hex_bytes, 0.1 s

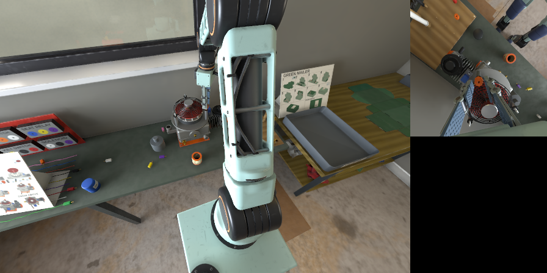R 5 481 583, -1 100 0, -29 0 -96, 31. Base. Camera 1539, 0 79 61, 100 0 0

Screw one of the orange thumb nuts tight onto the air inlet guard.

7FE8018077FB7FF584C6C800800800
